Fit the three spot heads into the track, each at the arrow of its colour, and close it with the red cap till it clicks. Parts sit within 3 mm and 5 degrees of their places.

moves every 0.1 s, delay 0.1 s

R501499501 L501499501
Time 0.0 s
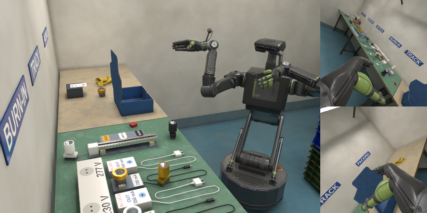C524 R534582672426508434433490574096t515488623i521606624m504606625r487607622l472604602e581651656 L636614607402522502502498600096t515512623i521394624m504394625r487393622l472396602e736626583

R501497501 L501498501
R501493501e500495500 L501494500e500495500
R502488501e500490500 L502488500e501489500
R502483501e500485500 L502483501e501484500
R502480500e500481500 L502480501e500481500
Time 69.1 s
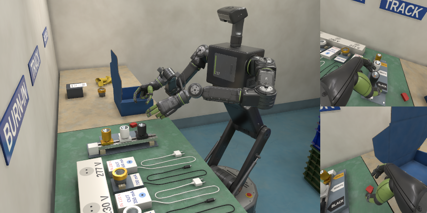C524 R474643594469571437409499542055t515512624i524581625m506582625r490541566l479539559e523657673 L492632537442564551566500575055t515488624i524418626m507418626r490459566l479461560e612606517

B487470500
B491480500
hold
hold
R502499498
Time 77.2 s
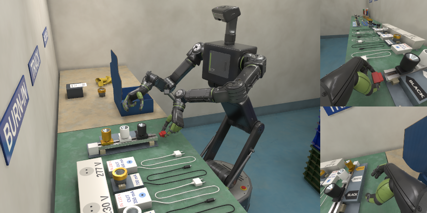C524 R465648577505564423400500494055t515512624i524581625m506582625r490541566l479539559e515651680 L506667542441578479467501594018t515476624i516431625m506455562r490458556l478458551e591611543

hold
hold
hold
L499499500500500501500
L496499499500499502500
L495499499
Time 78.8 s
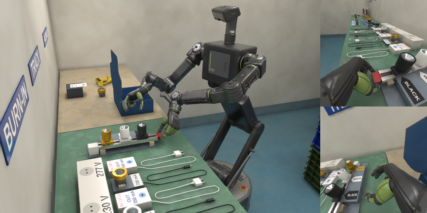C524 R465648576504564423400500494055t515512624i524581625m506582625r490541566l479539559e515651680 L501668540440577478466500594018t515476624i516431625m506455562r490458556l478458551e588612545

L498500499501496500500t506458482i507540481
L497501499501496500500t506457481i506541480r500499500
L496500498t506457480i506542479
L495500497
L494500497t508458481
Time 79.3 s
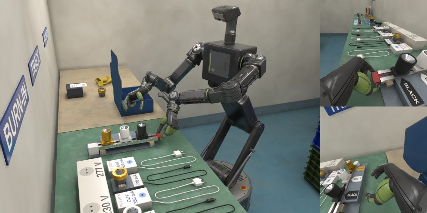C524 R466648577504564423400499494055t515512624i524581625m506582625r490541566l479539559e515651680 L500668539441577477462499592016t513475624i515431625m506455563r490457556l478458551e585613547

L492500496t508460482i507541481m500500499
R500500499 L491500495t509462484i507539482
L490501494t507463485i507538484
L499500499500500500500t507465486i507536485
R498501499 L500501499
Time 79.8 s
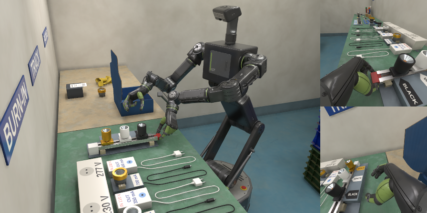C524 R466648577504564423400499494055t515512624i524581625m506582625r490541566l479539559e515651680 L499668539442578477461498592016t511474624i514431625m506455562r490457556l478458551e584613548

Lt506466486
hold
L498501499499500501500
hold
Lt506467488i506534487
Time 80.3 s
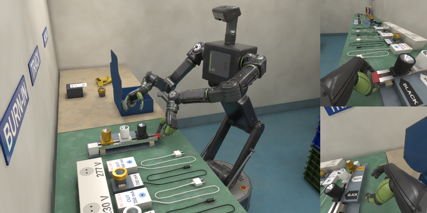C524 R466648577504564423400499494055t515512624i524581625m506582625r490541566l479539559e515651680 L499668539441578477461499592016t512475624i514431625m506455562r490457556l478458551e585613547

Lt503483496i503517496
L499500499t500501500i500499500
Lt500502500i500498500
Lt500504500i500496500
L500499500t501512500i500490500m500501503r500501502l500501502
L502497501t503512500i500490500m500501506r500503504l500501503
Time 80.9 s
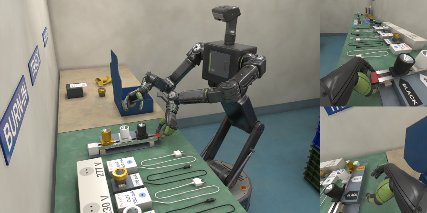C524 R465649576504564423400500494055t515512624i524581625m506582625r490541566l479539559e515651680 L498668539441577477462499592022t512478624i515427625m506455562r490457556l478458551e585613547

L508491502t503507500i500495500r500502506l501502505
L515484503t502501500m500500506r500501503l501501503
L518473502i500502500m500500506r500500502l500500502
L518460498t501498501m500500505r500500502l500500502
L516453496m500500503
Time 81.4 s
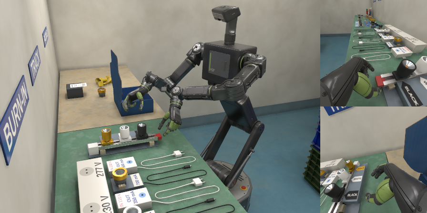C524 R465648577504564423400500494055t515512624i524581625m506582625r490541566l479539559e515651680 L504659540441577476462499592033t514487624i515420626m506457572r490460562l478460556e588609543

L514451495r500500502
L512453495m500500501r500500502l500500501e511467491
Re500499499 L510457495r500500502e510467494
L508466496r500500502
L507474497l501501501
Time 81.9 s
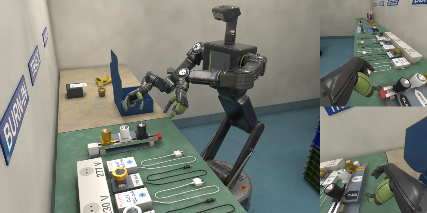C524 R465648576504564423400499494055t515512624i524581625m506582625r490541566l479539559e515651680 L511635537441577477462499592032t515486625i515421625m506457574r490460565l478460558e596593538

L504484499
L502493500
hold
hold
hold
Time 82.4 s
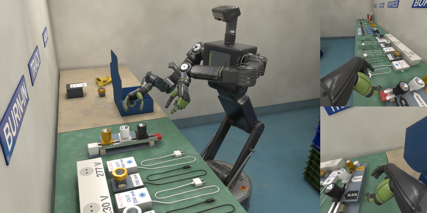C524 R465648576504564423400500494055t515512624i524581625m506582625r490541566l479539559e515651680 L512629536441577477462499592032t515486625i515421625m506456574r490460566l479461559e598589537

hold
hold
hold
hold
hold
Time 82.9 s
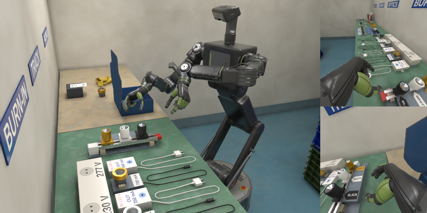C524 R465648576504564423400500494055t515512624i524581625m506582625r490541566l479539559e515651680 L512629536441577477462499592032t515486625i515421625m506456574r490460566l479461559e598589537

done
